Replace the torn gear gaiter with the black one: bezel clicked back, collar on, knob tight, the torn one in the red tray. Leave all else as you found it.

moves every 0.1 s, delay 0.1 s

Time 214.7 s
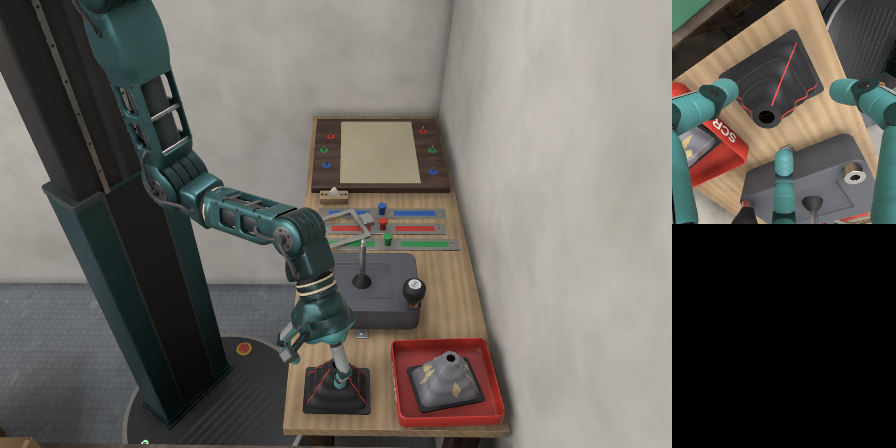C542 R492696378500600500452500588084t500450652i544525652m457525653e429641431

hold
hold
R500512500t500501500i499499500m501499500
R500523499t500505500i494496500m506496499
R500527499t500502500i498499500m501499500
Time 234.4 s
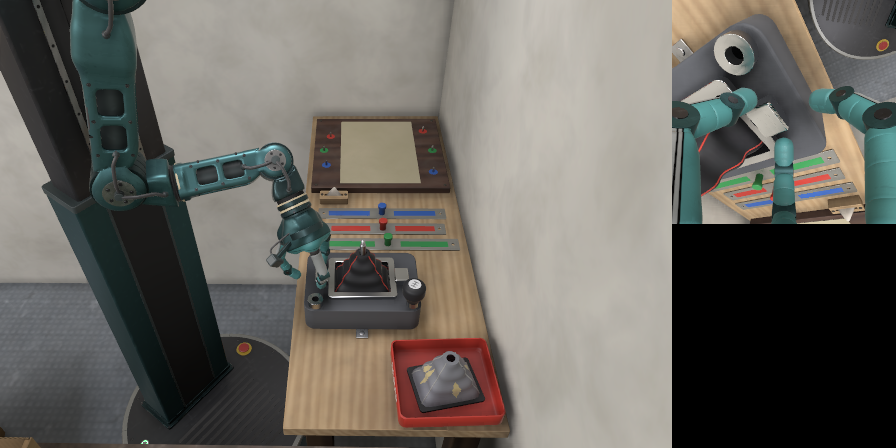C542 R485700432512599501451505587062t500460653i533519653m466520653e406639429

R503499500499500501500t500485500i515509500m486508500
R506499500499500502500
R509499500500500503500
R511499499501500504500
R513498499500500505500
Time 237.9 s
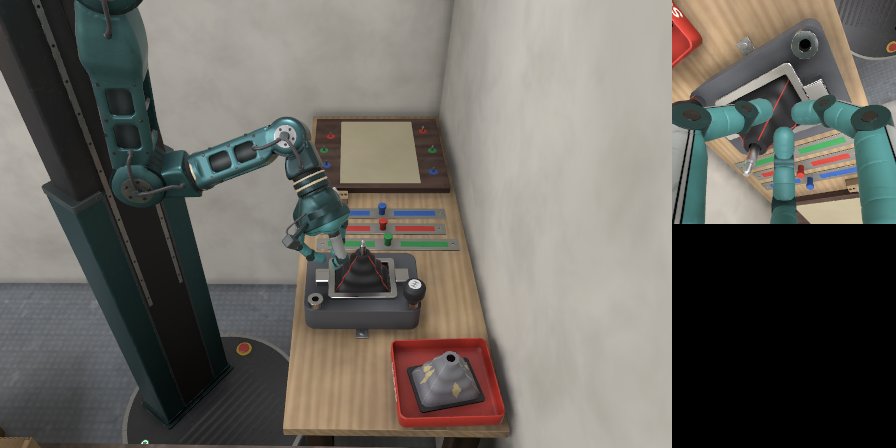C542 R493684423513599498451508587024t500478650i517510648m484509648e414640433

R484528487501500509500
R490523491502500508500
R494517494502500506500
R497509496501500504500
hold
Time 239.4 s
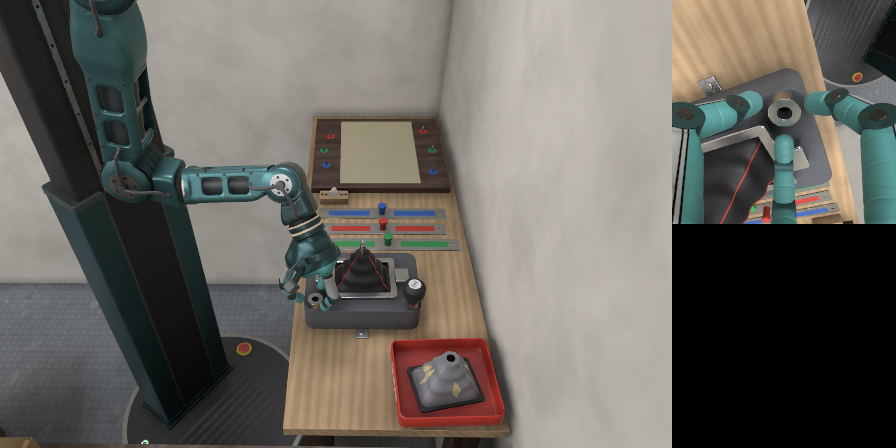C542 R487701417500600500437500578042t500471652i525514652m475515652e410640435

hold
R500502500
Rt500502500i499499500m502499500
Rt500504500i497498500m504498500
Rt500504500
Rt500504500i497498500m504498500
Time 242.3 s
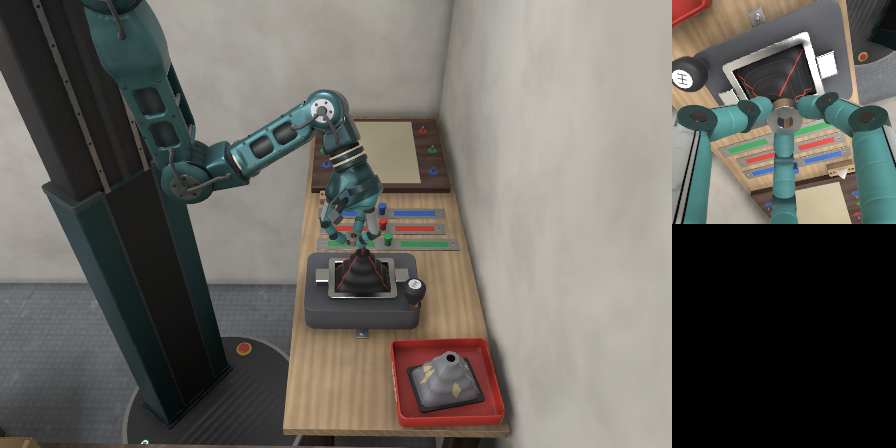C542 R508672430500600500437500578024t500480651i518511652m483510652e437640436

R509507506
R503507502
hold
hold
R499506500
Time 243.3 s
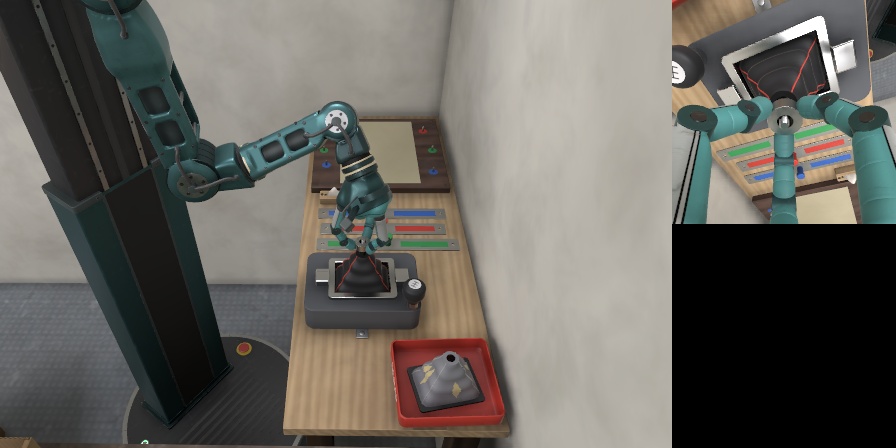C542 R510682432500600500437500578024t500480651i518511652m483510652e436640436

R500508500t500502499i497499499m503499499
R500502500t500499500i501500500m499500500
Rt500499500i501501500m499501500
Rt500498500i502501500m499501500
Rt500498500i502501500m498501500
Rt500494500i505503500m495503500
Rm495503500
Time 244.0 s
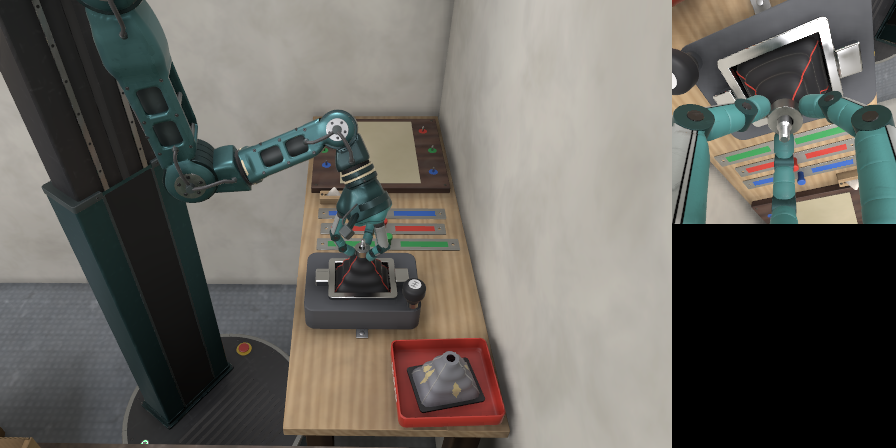C542 R510684432500600500437500578029t500477652i521512652m481511652e435641436

Rt500495500m496503500
R500500500
Rt500499501
Ri501500501
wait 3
R500488500
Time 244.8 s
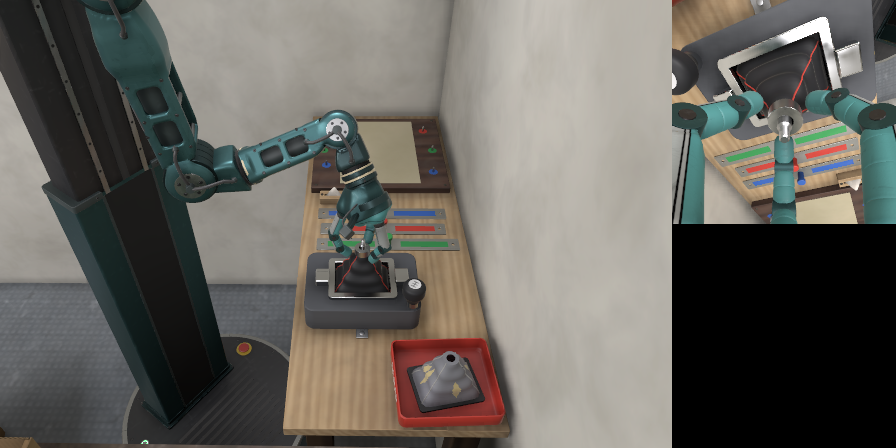C542 R510684432500600500437500578041t500471653i526515653m475514652e435641436

R500475500t500497500i502501500m498501500
R502470499500500496500t500492500i506503500m493504500
R505472496499499492500t500493500
R514482489498499488500
R524495482498500486500
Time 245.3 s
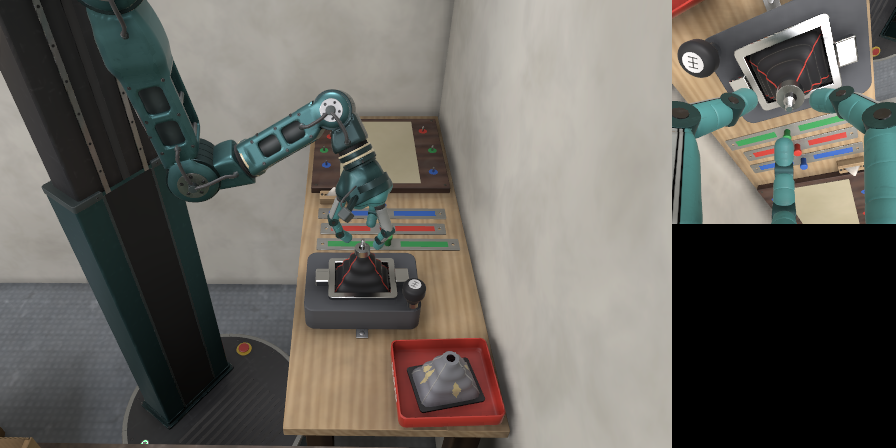C542 R512671431509600500437506577054t500464653i530518653m469518652e435640436

R530509478499500490500
R533519478499499497500
R533525479499499503500
R530527482500499507500
R522524486501499509500
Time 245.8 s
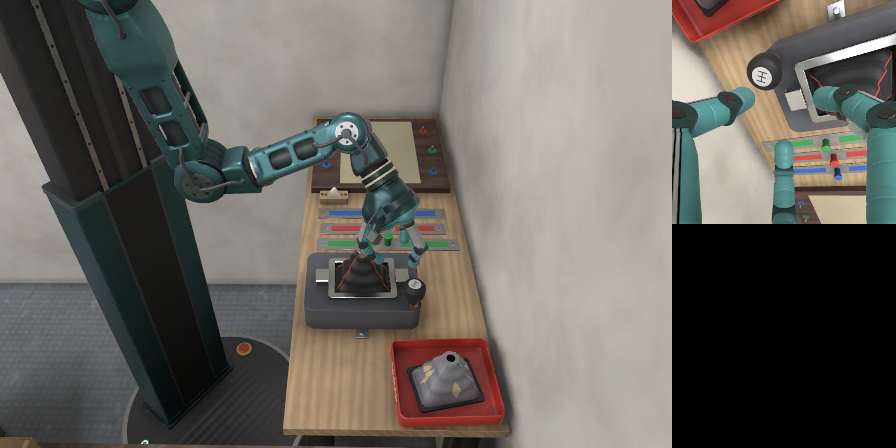C542 R529679419516599498436512576056t500464653i531518653m468518652e446638434

R514519491501500510500
R507515495501500509500
R503511497501500507500
R501506499
hold
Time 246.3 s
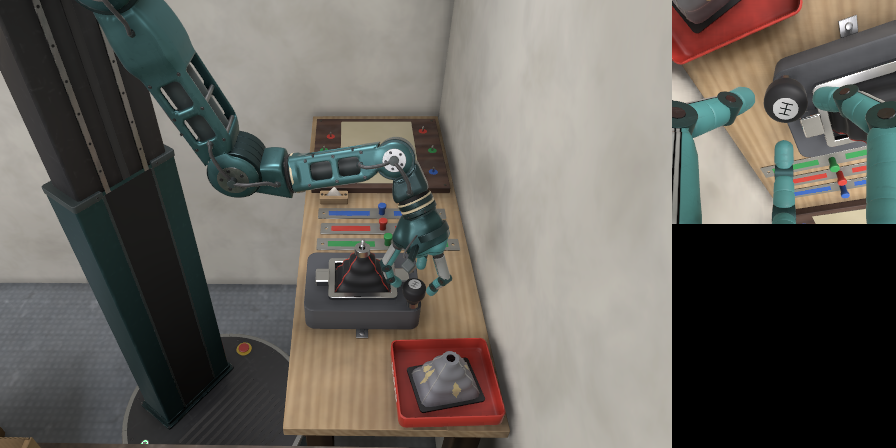C542 R534688416500600500435500576056t500464653i531518653m468518652e457635432

hold
hold
R500508500
R500515500
R500516500
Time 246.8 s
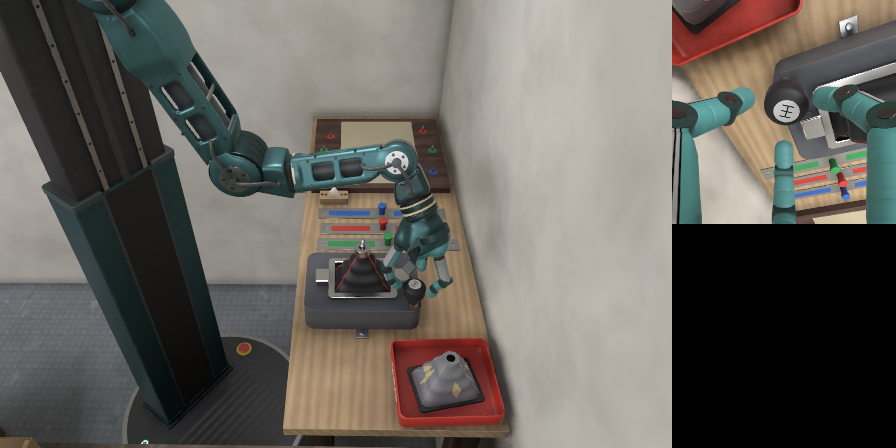C542 R534690416500600500435500576056t500464653i531518653m468518652e457635433

R500513501
R499507501
hold
hold
Rt500503500i497498500m502499500
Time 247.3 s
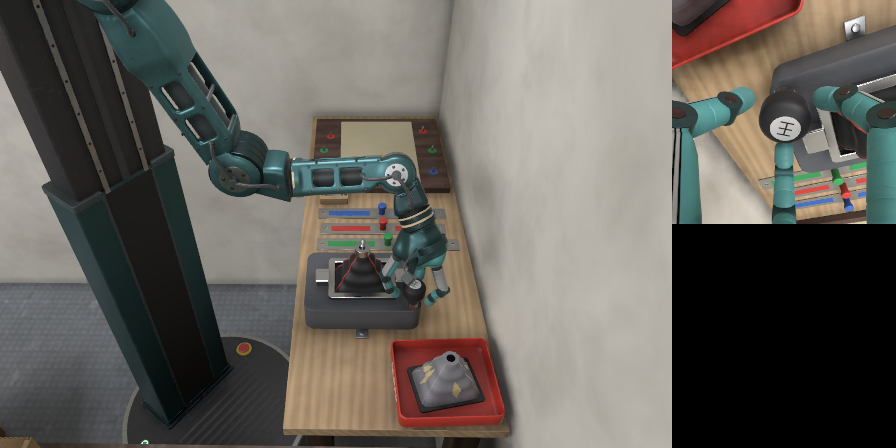C542 R534695416500600500435500576056t500464653i531518653m468518652e457635433

Rt500506500i495497500m504498500
hold
Rt500506500i495497500m504498500
Rt500506500i495497500m504498500
Rt500506500i495497500m504498500
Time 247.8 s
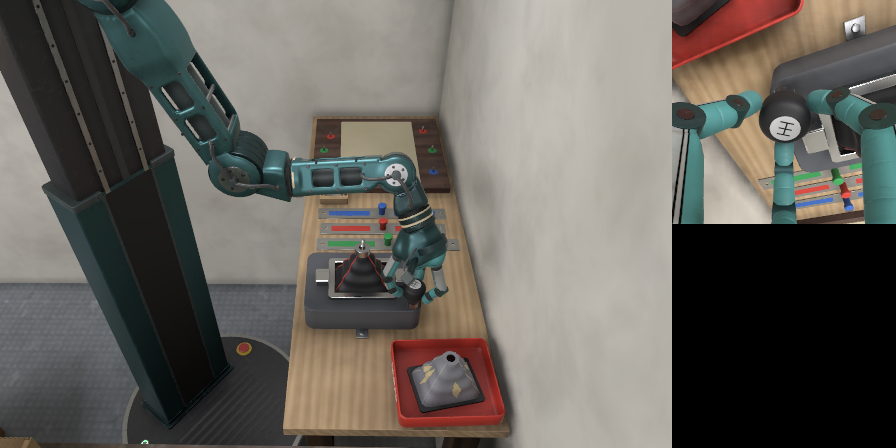C542 R534695416500600500435500576042t500472653i525515653m473515652e457635433

Rt500501499i499500499m504498500
Rt500500499i500500499m504498500
Rt500505498i494497498m503498499
Rt500511497i487492495m508495496
Rt500514495i483490493m512493494
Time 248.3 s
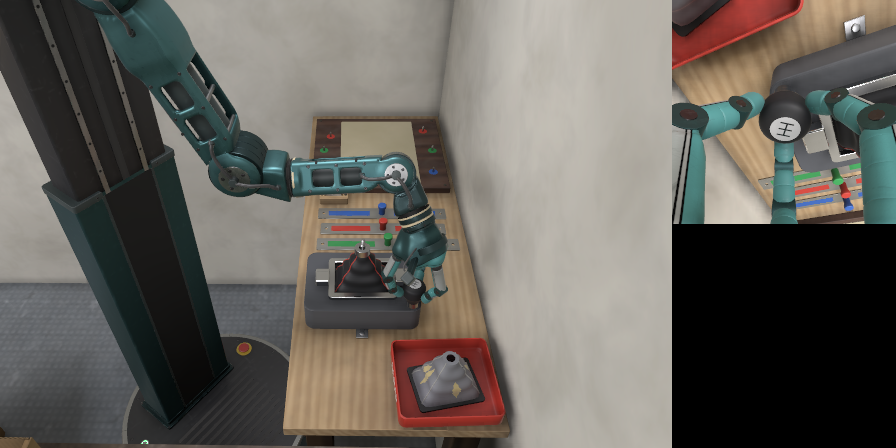C542 R534695416500600500435500576039t500473652i525514653m476514652e457635433

Rt500513496
hold
hold
R500491500500498500500
R499481500500495500500
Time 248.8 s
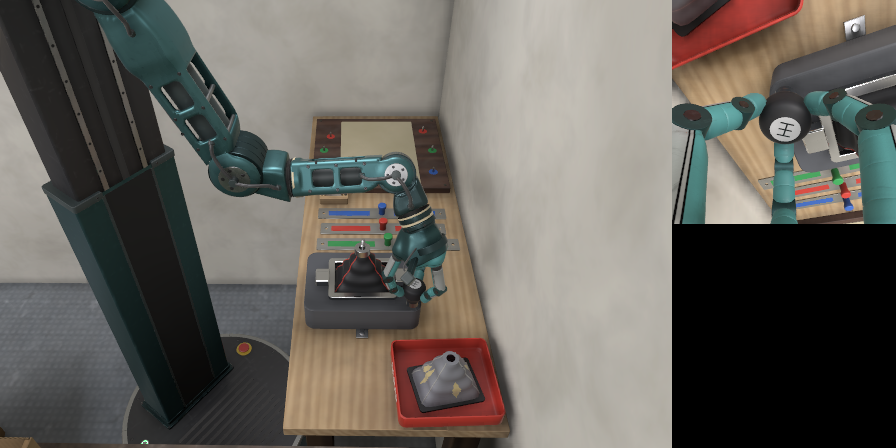C542 R534694416500600500434500575037t500474653i524514653m477514652e457635433

R496474502500491500500
R491470506500488500500t500513495i484490493m513493495
R486467510500485500500t500514494i482489492m515492494
R481466513500483501500t500516493i480488490m517491492
R478467515500482501500t500517493i479487490m518490492
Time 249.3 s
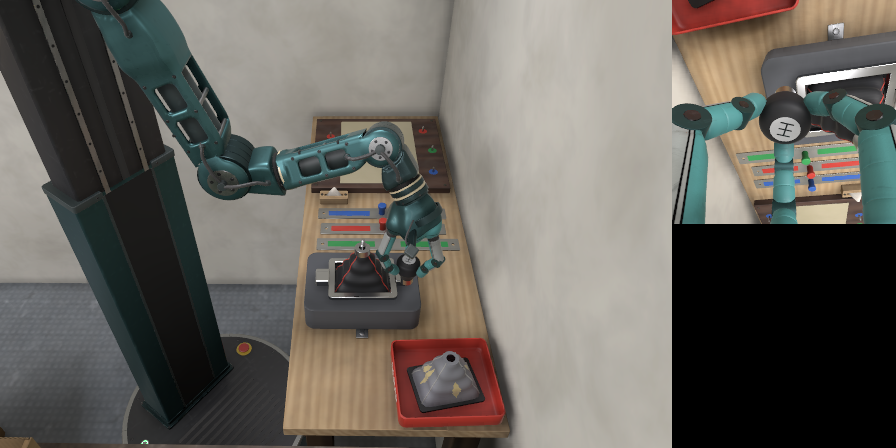C542 R530679419500600500420500560037t500474653i524514653m477513652e452637433

R476469517500482500500i479487490
R474472518501483500500i479487490
R474476518501484501500
R476483517500486501500
R479491514500488501500
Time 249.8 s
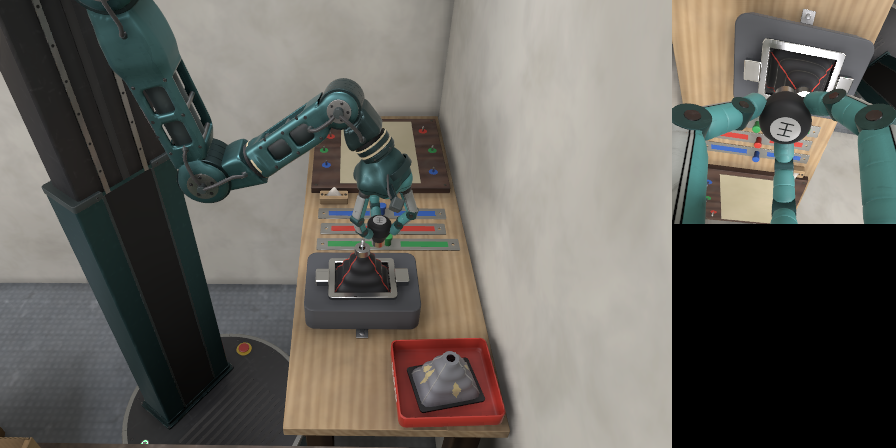C542 R514663429500600500404501529036t500475653i524514653m477513652e441640434

R486502510501492501500
R494509505501495500500
R498507502
hold
hold
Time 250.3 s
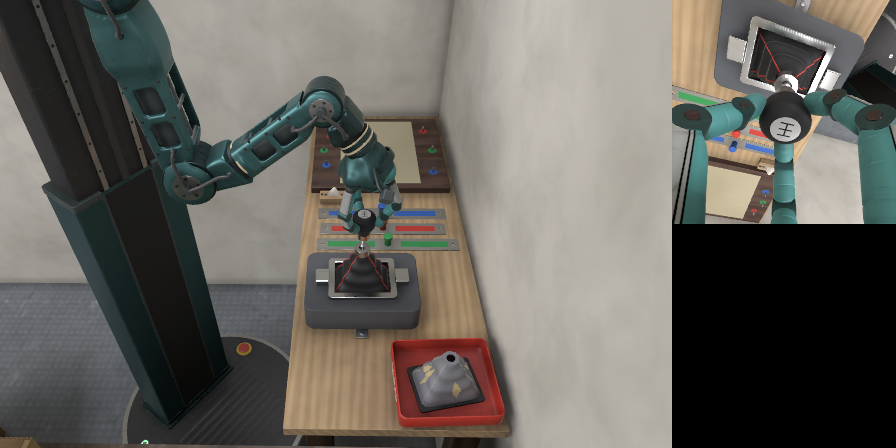C542 R510665432500600500402500520036t500475653i524514653m477513652e436640434

R500503499i480487490
R500507499i480487490
R499508500i480487490
R499507500i480487490
R500504500i480486490m518491492
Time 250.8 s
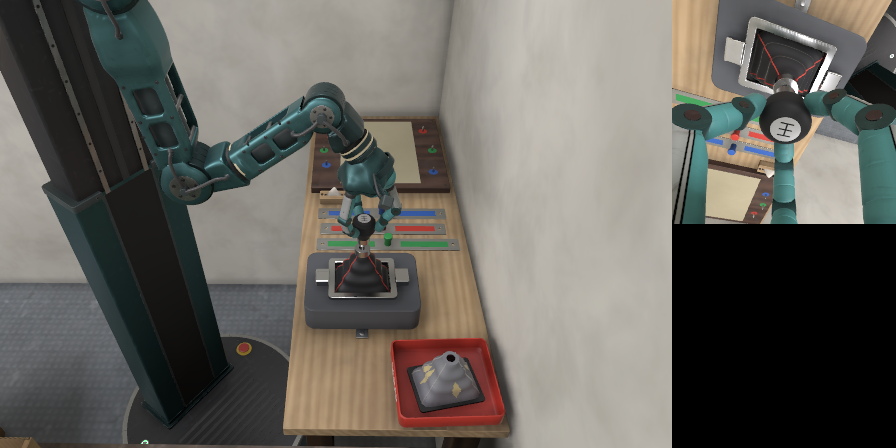C542 R510669432500600500402500520036t500475652i524514653m477513652e434641434

Ri480486490
Ri480486490
Ri480486490
R500501499500502500500i480486490
R500501499500514500500i480487490
R500501499500528501500i480486490
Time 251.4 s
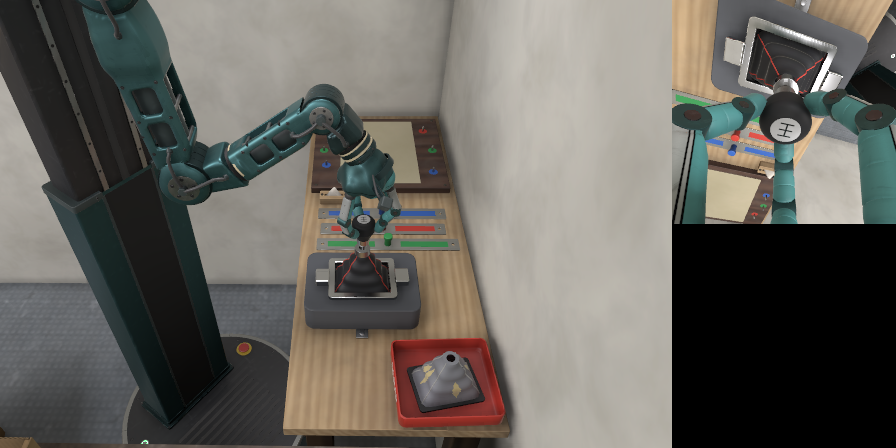C542 R510669432500600500403500524036t500475653i524514652m477513652e434641434

R500501499500536501500i480486490
R500501500500539500500i480486490
R500501500500541500500i480486490
R501501500500541501500i480486490
R501501500500538501500i480486490m518491491
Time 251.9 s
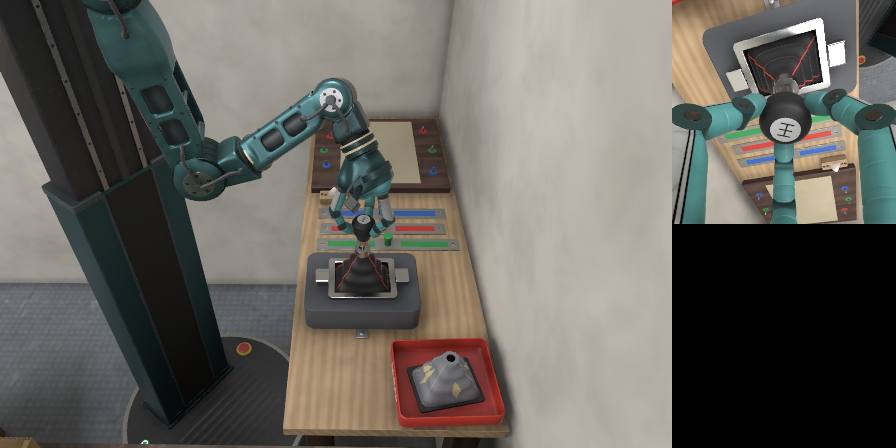C542 R510669432500600501442500581036t500475652i524514653m477513652e442639437

R501501500500533500500i480486490
R501500500500520500500i480486490
Ri480486490m518491492
R501498500i480486490m518491492
R501497500i480486490m518491492
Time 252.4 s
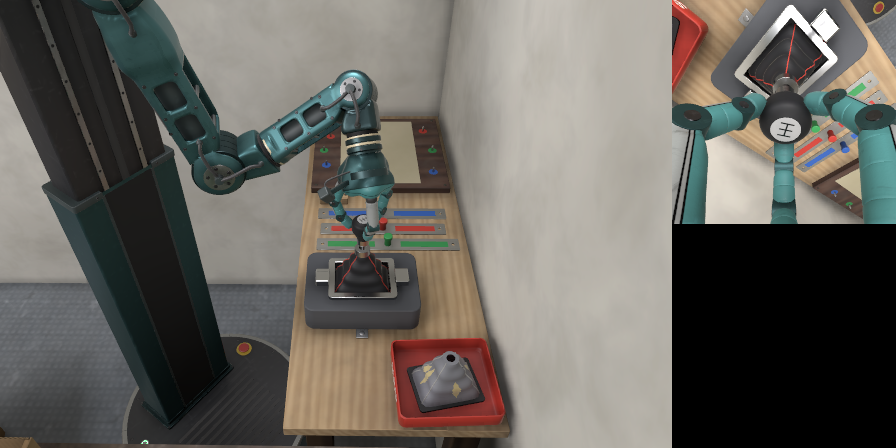C542 R510669432500600500477500597036t500475652i524514653m477513652e447638438

R501497500500500500500i480486490m518491492
Ri480486490m518491492
Ri480486490m518491492
Ri480486490m518491492
Ri480486490m518491492
Ri480486489m518491491
R500500500i480485489m518491491
Ri480485489m518491491
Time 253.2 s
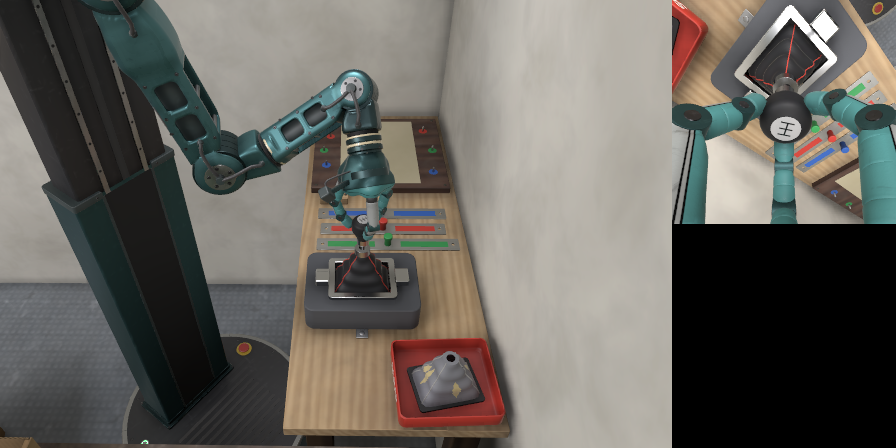C542 R510669432500600500477500597036t500475653i524514653m477513652e447638438

R500499500i480486490m518491491
Ri480485490m518491492
Rt501516493i480485490m518491492
Rt501516493i480485490m518491492
Rt501516493i480485490m518491491
Rt501516493i480485490m518491491
Ri481486491m517492492
R500500500t500508497i491493496m509496497
Rt500499500i499500500m500500501
Ri501500500m499500500
Rt500499500i501501500m499501500
Rt500498499i501501499m498501499
Rt500497500i502501500m497502500
Rt500492500i506503500m494504500
Ri505503500m496503500
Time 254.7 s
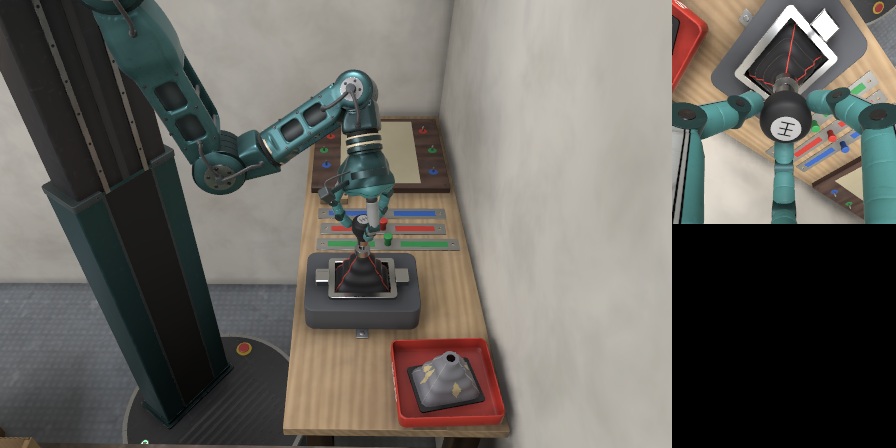C542 R510669432500600500477500597043t500471652i527515653m474515652e447638438

Rt500496500i503502499
Ri500500499
R500499500500491500500t500497500i502501500m497502500
R501498500500477500500
R500499500500467500500
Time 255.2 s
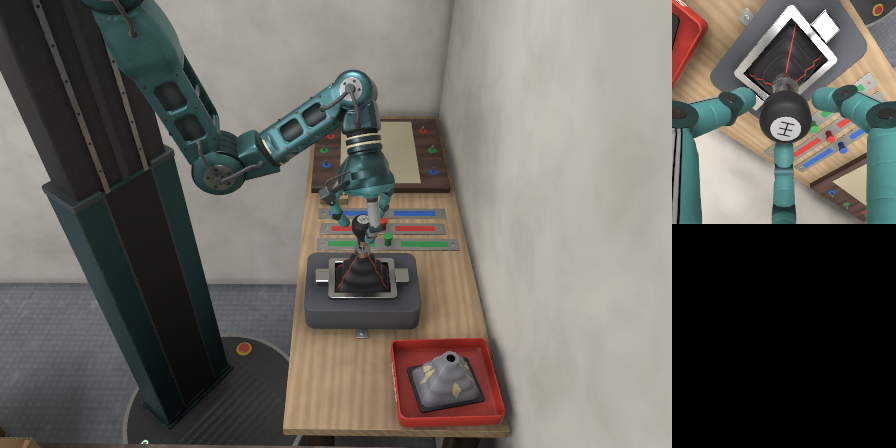C542 R510668432500600500467500594056t500463653i531518652m469518652e445639438

R500500500500462500500
R499500500500460500500
R500500500500460500500
R500500500501462499500
R500501500501464499500
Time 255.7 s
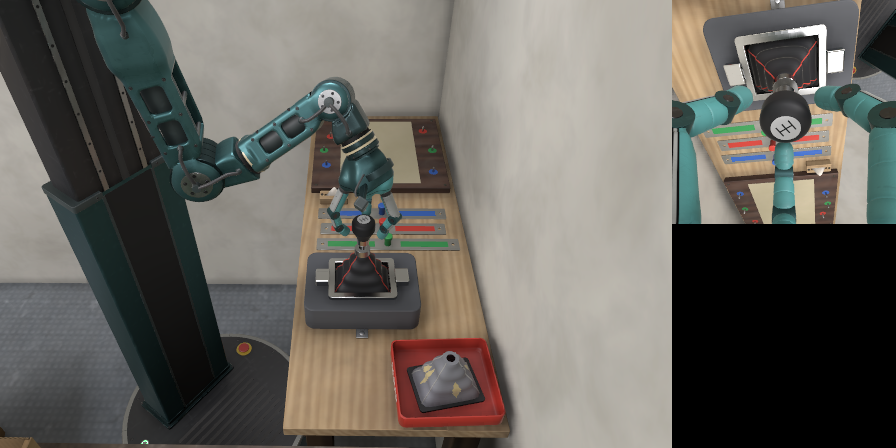C542 R510668432499600500413499548059t500462653i532519653m467519652e436640435

R498502500500476499500
R494504501500494500500
R488504498500503500500
R482502493
R480500491
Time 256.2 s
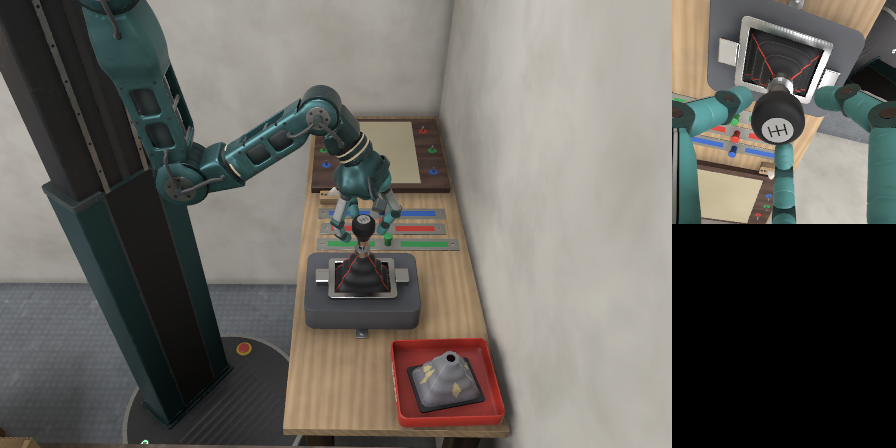C542 R507670431500600500403500525060t500461653i532519653m467519652e429641434

R479501494
R480501501t500506499
R481501509t500508499
R485501517t500510498
R492501525t500511498
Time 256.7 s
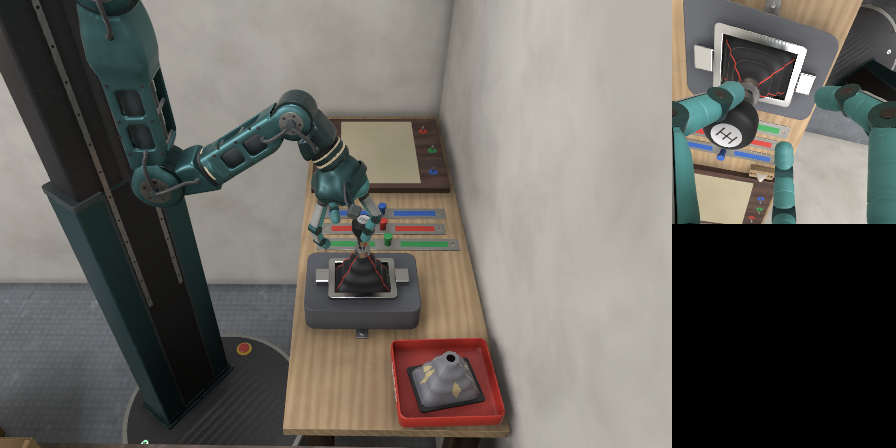C542 R497670429501600499404501527062t500458653i532519653m467519652e420641434

R503501529t500507499
R513500527t500499500
R520501518t500492502
R523502507t500489503
R522502496t500486504
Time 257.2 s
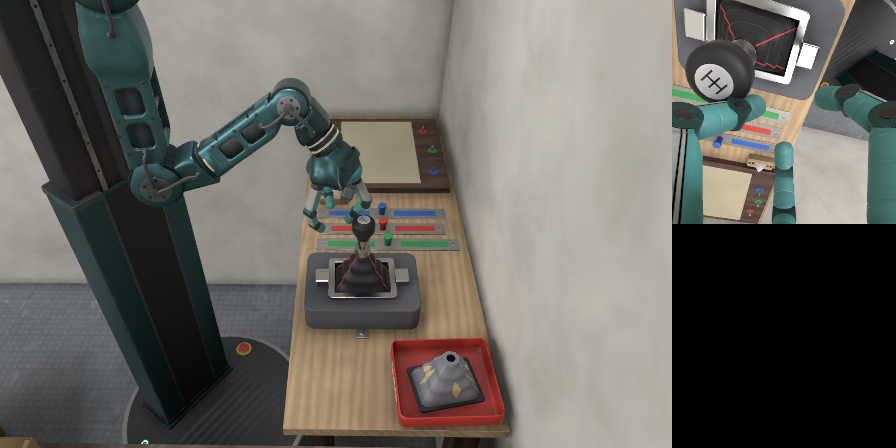C542 R498669440501600500403501526051t500474649i532519653m467519652e422641434

R518502487t500484504
R512501481t500486502
R505502478t500491501
R501501483
Rt500501500
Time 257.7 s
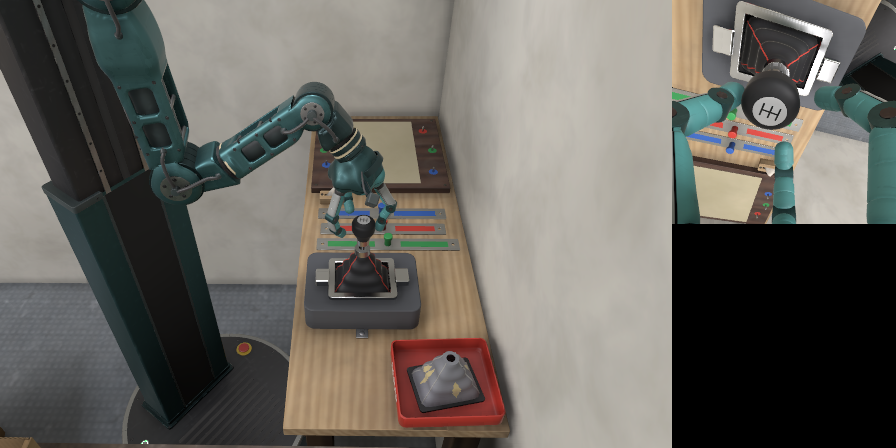C542 R506670435500600500403500525064t500455653i532519653m467519652e430641434

Rt500505500
Rt500506499
Rt500506499
Rt500506499
R498500499
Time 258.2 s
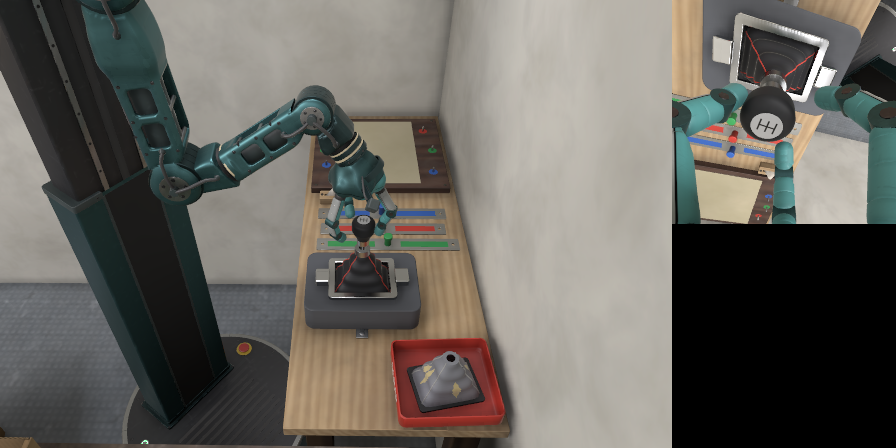C542 R507670433500600500403500526062t500458653i532519653m467519652e430641434

R493500494t500506499
R488500490
R483501492t500507499
R479501497500500501500t500508498
R478501505t500510498
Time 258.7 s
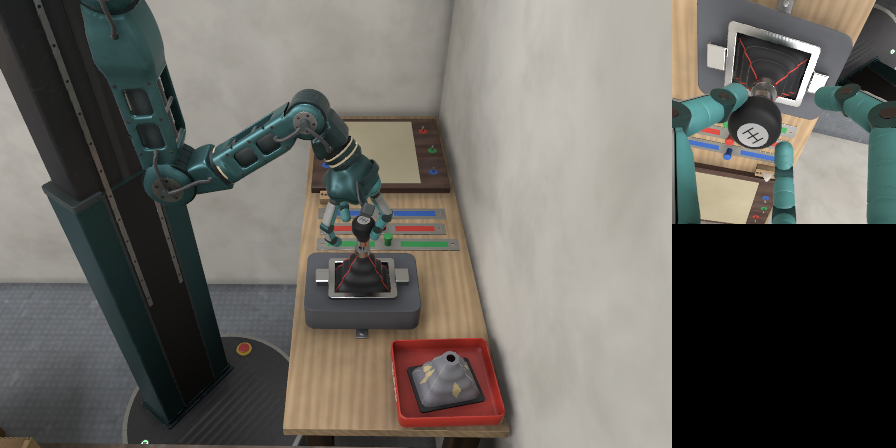C542 R503670429501600500403501526063t500456653i532519653m467519652e424641434

R481501513t500512498
R488501522t500513498
R498500526
R508500526t500501500
R516501520t500494502
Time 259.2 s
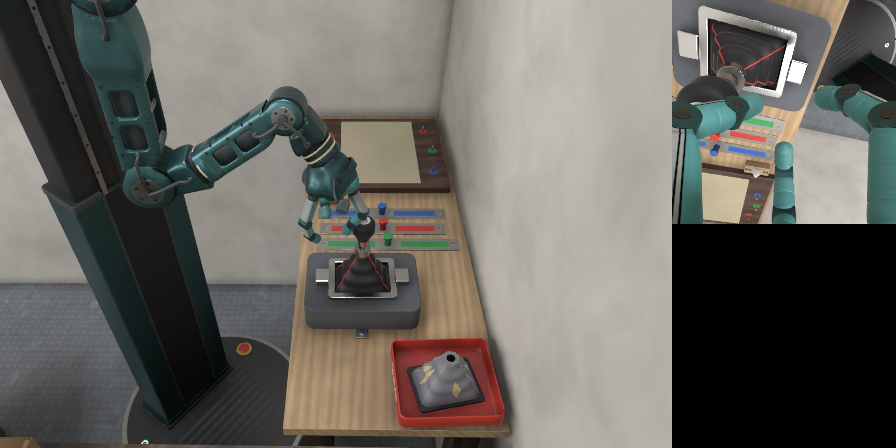C542 R495670435500600500404500527051t500474650i532519653m467519652e420641434

R520502510t500489503
R521502500t500486503
R519501491t500483504
R516501484t500484503
R509502478t500486502
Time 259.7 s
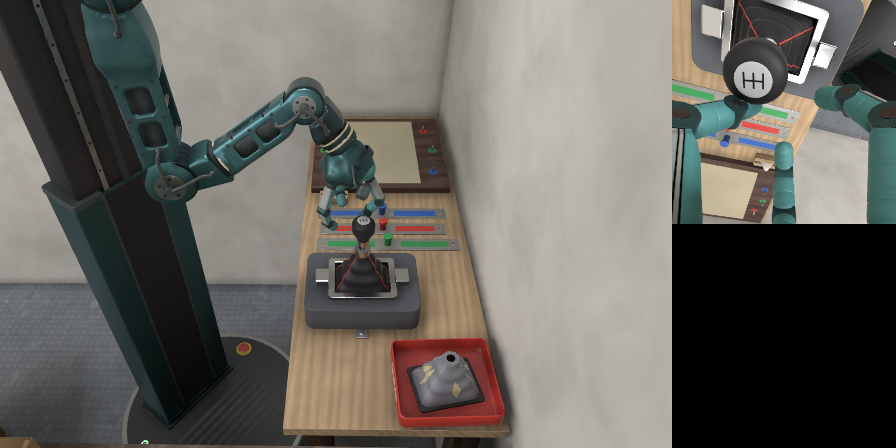C542 R505670440501600501403500524057t500465652i532519653m467519652e429641435

R501503476
R494501480
R489499486t500503500
R485499493t500506500
R483500499t500507499
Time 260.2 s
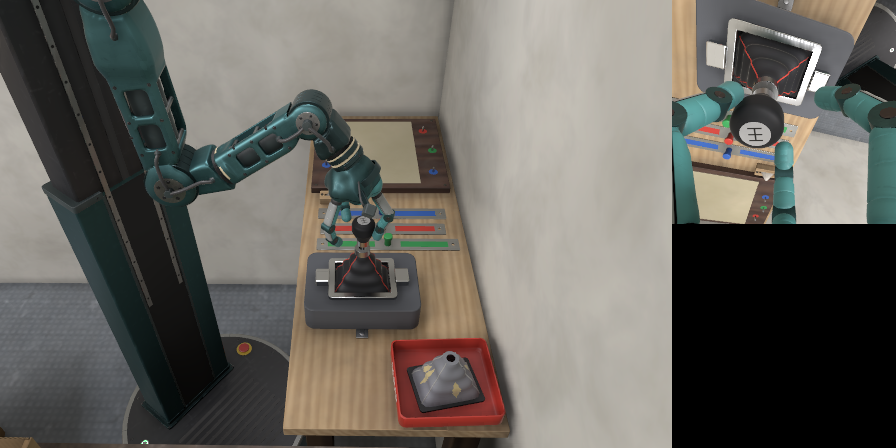C542 R504670430500600501403500526064t500454653i532519653m467519652e427641434

R483501505t500509499
R483501512t500512498
R487501520t500514498
R495501528t500515498
R507501531t500508499
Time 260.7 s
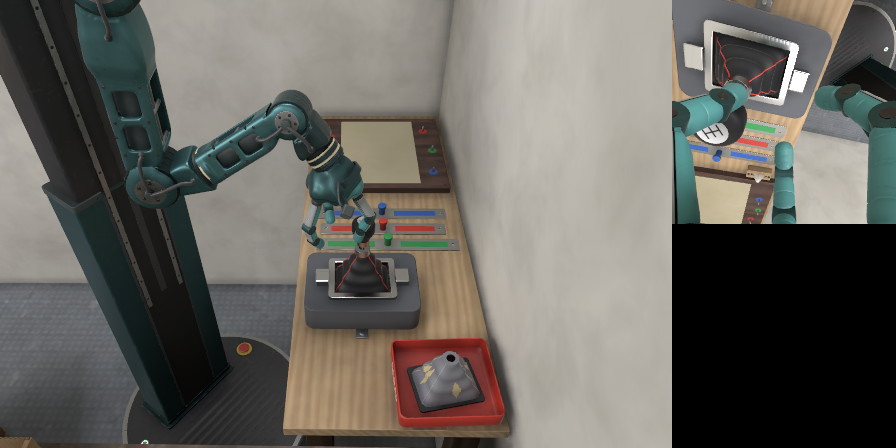C542 R495670431500600500404500528056t500467651i532519653m467519652e419641434

R516501524t500498501
R522502513t500492502
R523502501t500489503
R519501491t500486503
R515501484t500486503
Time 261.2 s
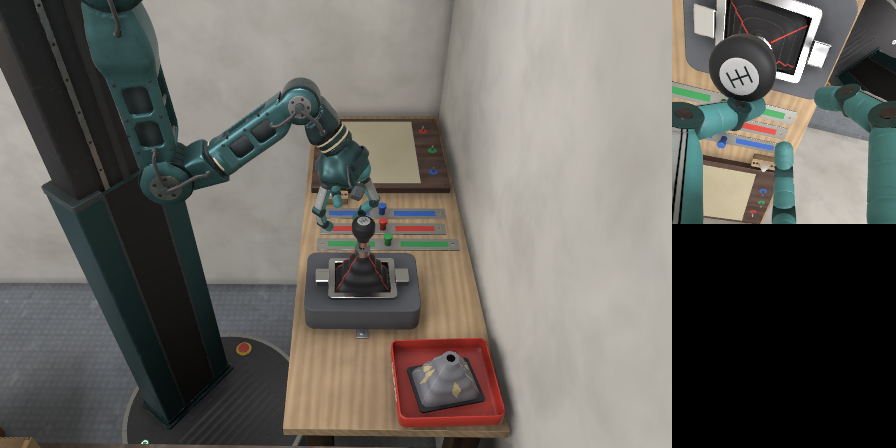C542 R502670441500600500403500525052t500473650i532519653m467519652e426641434

R508501478t500486503
R502502477t500492501
R500502486
Rt500501500
Rt500504500
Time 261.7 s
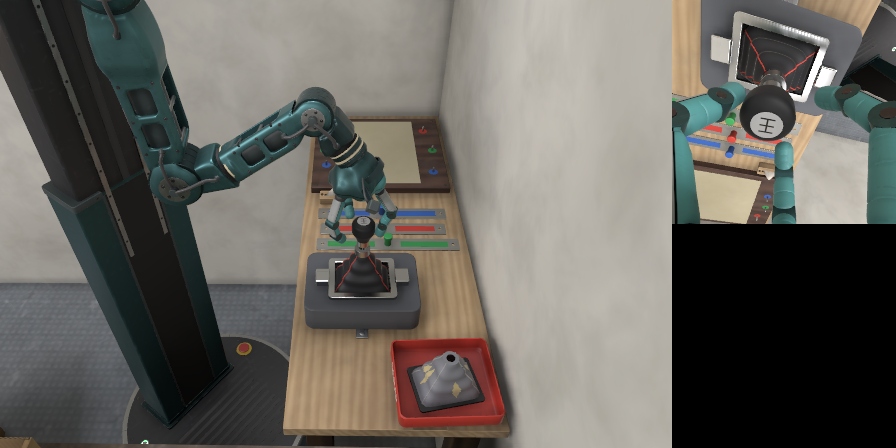C542 R506671433500600501403500525064t500456653i532519653m467519652e429641434

Rt500505499
Rt500506499
Rt500506499
R497500497t500506499
R493500492t500506499
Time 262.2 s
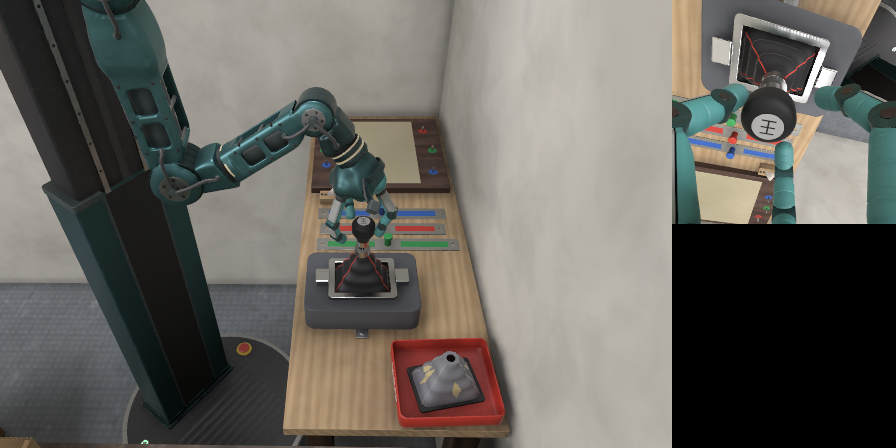C542 R507671432500600500403500526061t500459653i532519653m467519652e429641434

R488500491t500506499
R485501493t500507499
R483501497
R481500502t500509498
R482501509t500510498
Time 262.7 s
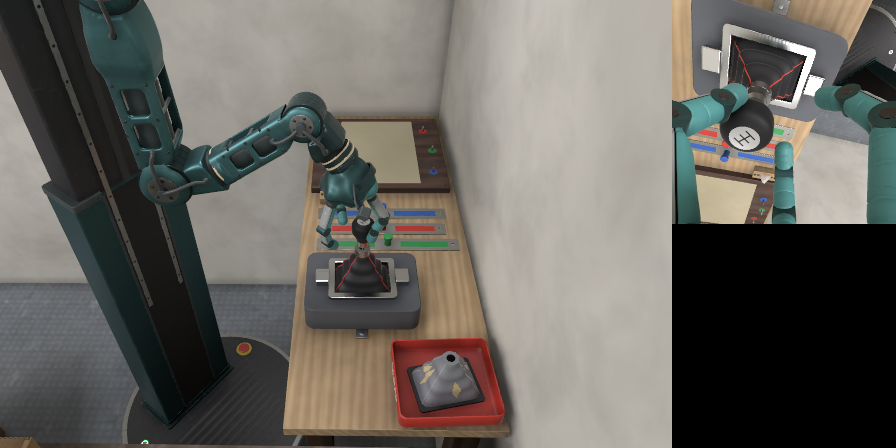C542 R501671428500600500403501526062t500458653i532519653m467519652e423641434

R486501515t500509498i502501500m499501500
R487500515t500503499i504502500m496502500
R486499509t500498500
R494500495t500495500
R509501480t500494501
